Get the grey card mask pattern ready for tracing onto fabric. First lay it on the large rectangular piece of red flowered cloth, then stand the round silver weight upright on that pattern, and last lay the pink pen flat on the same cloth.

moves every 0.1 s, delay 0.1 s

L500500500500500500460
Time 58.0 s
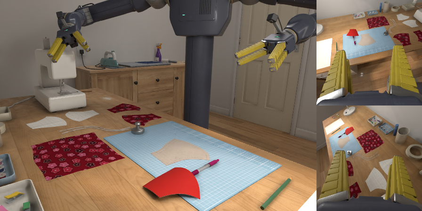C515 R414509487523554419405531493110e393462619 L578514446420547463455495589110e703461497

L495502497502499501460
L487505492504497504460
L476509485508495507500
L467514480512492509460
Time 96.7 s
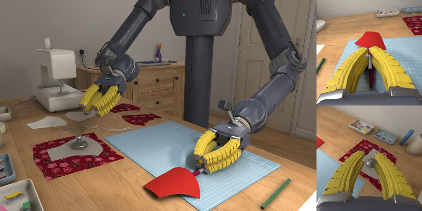C515 R450548423465545418408500539026e437521551 L528569380429530436433500575002e624519477

hold
hold
hold
hold
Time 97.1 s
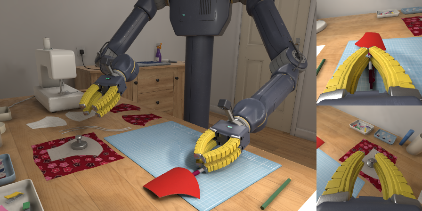C515 R450548423465545418408500539026e437521551 L528569380429530436433500575000e624519476

L500500500
hold
hold
hold
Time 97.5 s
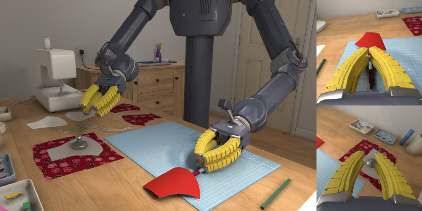C515 R450548423465545418408500539026e437521551 L528568380429530436433500574000e625519476

L500501500500500500511
hold
hold
hold
hold
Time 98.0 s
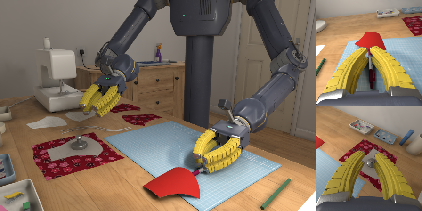C515 R450548423465545418408500539026e437521551 L528569380429531436433500574019e624519476

hold
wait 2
L499503501
L499507503501501499500
L499508503
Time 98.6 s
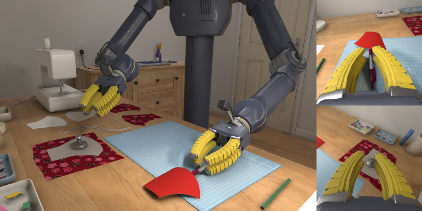C515 R450548423465545418408500539026e437521551 L527570380429531437434500575018e624519476

L501507502
L501508502
L501508502501500500494
L501508502
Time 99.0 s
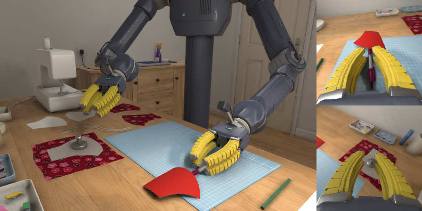C515 R450548423465545418408500539026e437521551 L527570380429531437434500575018e623520477

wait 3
L501508502
hold
hold
L501506502
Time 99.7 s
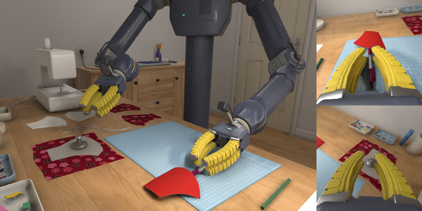C515 R450548423465545418408500539026e437521551 L527570380429530437434500575015e623520477

L501505502
hold
L501505502500500499493
hold
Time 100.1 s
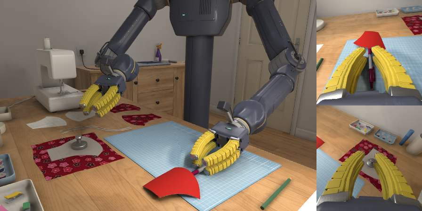C515 R450548423465545418408500539026e437521551 L527570380429531437434500575014e623519477

hold
hold
hold
L502506501501500499497
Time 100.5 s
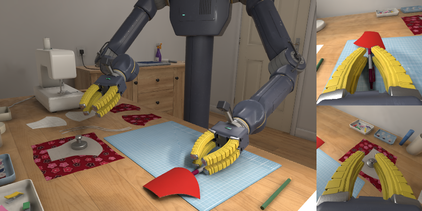C515 R450548423465545418408500539026e437521551 L527570381429530437434500575008e623520477

hold
hold
hold
hold
hold
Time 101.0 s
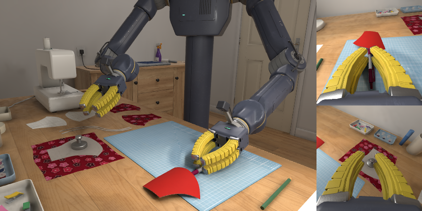C515 R450548423465545418408500539026e437521551 L527570380429531437434500575006e623519477

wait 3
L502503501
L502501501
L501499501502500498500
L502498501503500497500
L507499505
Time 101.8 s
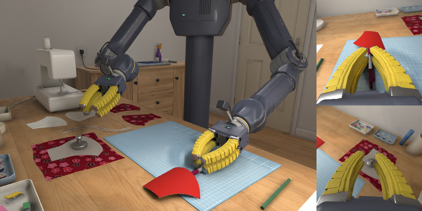C515 R450548423465545418408500539026e437521551 L527569381429533438434500575005e626515473

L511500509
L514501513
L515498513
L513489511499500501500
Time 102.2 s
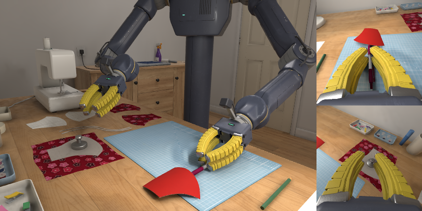C515 R450548423465545418408500539026e437520551 L532569385430535438434500575005e635514474

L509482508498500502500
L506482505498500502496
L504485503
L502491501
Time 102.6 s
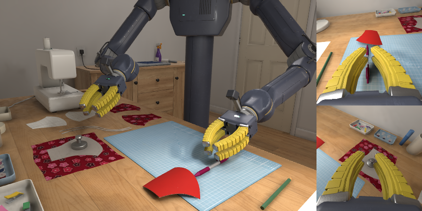C515 R450548423465545418408500539026e437520551 L536563388429532437433500575002e642512475

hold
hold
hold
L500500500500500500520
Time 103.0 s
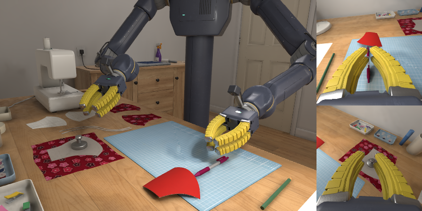C515 R450548423465545418408500539026e437521551 L536561388429532437434500575005e642511474

hold
hold
hold
hold
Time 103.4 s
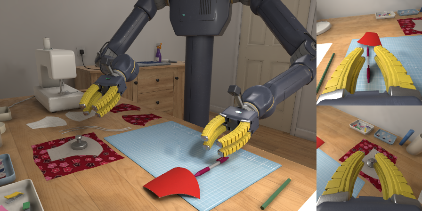C515 R450548423465545418408500539026e437521551 L536561388429532437434500575026e642511474

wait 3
L497505497500500500506
L493511493
L492517493
L494518495499500501500
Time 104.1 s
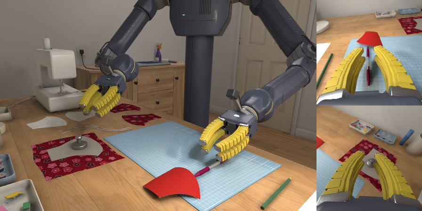C515 R450548423465545418408500539026e437521551 L534565386429532437434500575026e637515476

L498515498
L500511500500499500500
L500505499
hold
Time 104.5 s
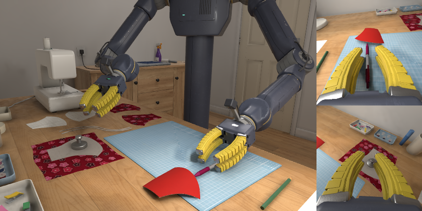C515 R450548423465545418408500539026e437521551 L534570385429531437433500575033e632520479

hold
L500502501500500500490
L500502501500500500490
L500502500500500500490
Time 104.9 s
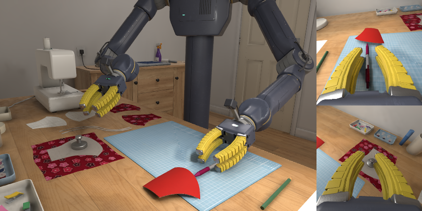C515 R450548423465545418408500539026e437521551 L534570385429531437433500575033e632520480

hold
hold
L500503501501500500490
L500503500501500499490
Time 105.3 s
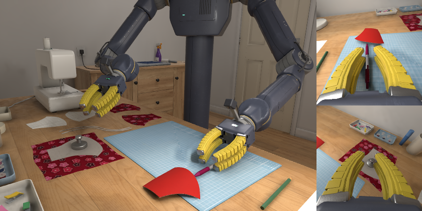C515 R450548423465545418408500539026e437521551 L533570385429531437434500575022e632520480

L500503500500500499490
L500503501500500500496
hold
hold
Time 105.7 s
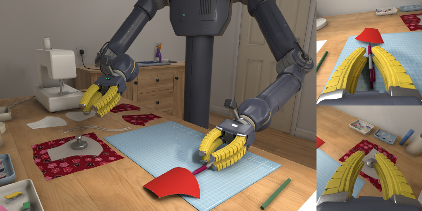C515 R450548423465545418408500539026e437521551 L533570385429531437434500575014e632520480

hold
hold
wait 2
L501502501500500500493
hold
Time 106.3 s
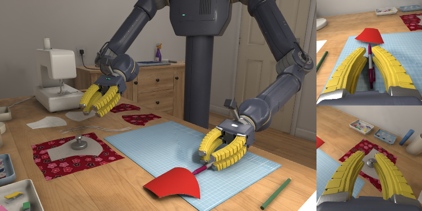C515 R450548423465545418408500539026e437521551 L533570385429531437434500575014e632520480

hold
hold
hold
hold
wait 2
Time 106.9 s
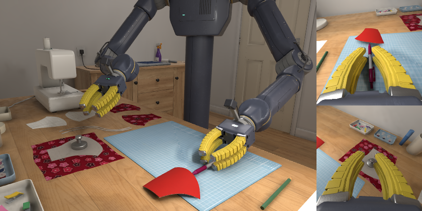C515 R450548423465545418408500539026e437521551 L533570385429530437434500575013e632520480

hold
L501503500
hold
L501503500501500499497
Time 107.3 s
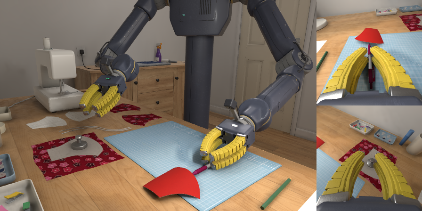C515 R450548423465545418408500539026e437521551 L533570385429530437434500575007e632520480

hold
hold
hold
hold
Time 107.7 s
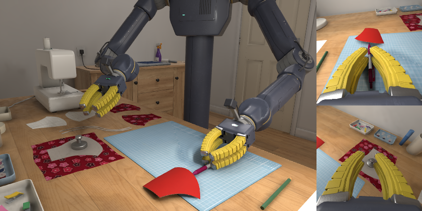C515 R450548423465545418408500539026e437521551 L533570385429531437434500575004e633519479

L500500500500500500500
hold
hold
L500504501
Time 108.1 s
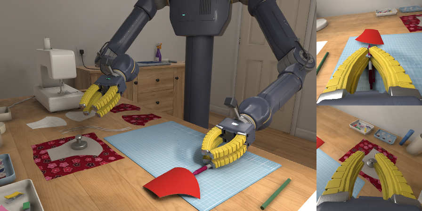C515 R450548423465545418408500539026e437521551 L533569385429531437434500575000e633519479

hold
L501504501500500500508
hold
hold
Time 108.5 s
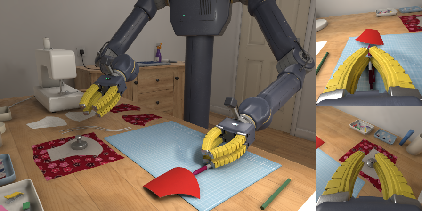C515 R450548423465545418408500539026e437521551 L533569385428530437434500575000e633519479

hold
hold
hold
hold
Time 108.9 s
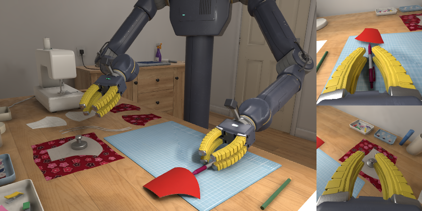C515 R450548423465545418408500539026e437521551 L533570385429531437434500575015e632520480

hold
L500502500
L500503500500500499492
hold
L500503500
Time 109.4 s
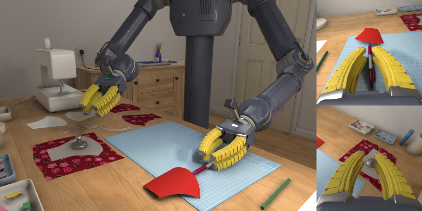C515 R450548423465545418408500539026e437521551 L533570385429531437434500575015e632519479

hold
hold
hold
hold
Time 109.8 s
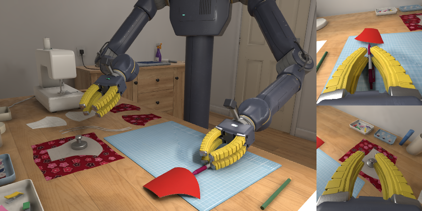C515 R450548423465545418408500539026e437521551 L533570385429531437434500575007e632520479

hold
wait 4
L501501500
L502498502500499500500
L502498508500498500500
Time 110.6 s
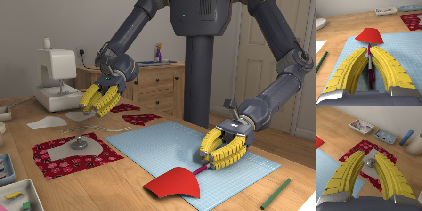C515 R450548423465545418408500539026e437521551 L533570385429531437434500575007e633519479

L502499515500497500500
L503499524500496500500
L503499531500494500500
L497500534500493500500
